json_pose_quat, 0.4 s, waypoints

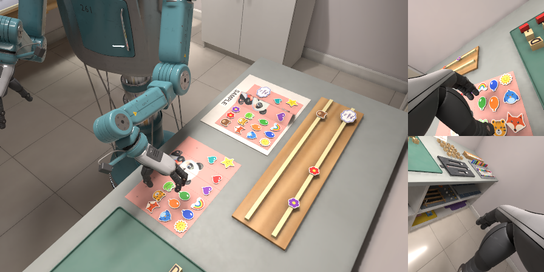R 457 -121 171, 0 0 -100, 100 0 0, 96, tips 15 -12 123, 21 106 124, 4 106 125. L 495 348 71, 1 0 -100, 19 -98 0, 60, tips 15 -10 124, 21 -84 125, 4 -85 125. Base. Camera 915 604 781, -65 -22 -73, -32 95 0
{"right": {"position": [0.457, -0.121, 0.171], "rotation": [0.001, -0.707, -0.707, 0.000], "gripper": 0.096, "thumb": [0.015, -0.012, 0.123], "index": [0.021, 0.106, 0.124], "middle": [0.004, 0.106, 0.125]}, "left": {"position": [0.495, 0.348, 0.071], "rotation": [0.000, 0.995, 0.095, 0.003], "gripper": 0.060, "thumb": [0.015, -0.010, 0.124], "index": [0.021, -0.084, 0.125], "middle": [0.004, -0.085, 0.125]}, "base": [0.000, 0.000, 0.000]}

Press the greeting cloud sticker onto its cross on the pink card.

{"right": {"rotation": [0.000, -0.707, -0.707, 0.000]}, "left": {"position": [0.387, 0.452, 0.074], "rotation": [-0.001, 0.999, 0.034, 0.001], "thumb": [0.015, -0.009, 0.124], "middle": [0.005, -0.085, 0.125]}}
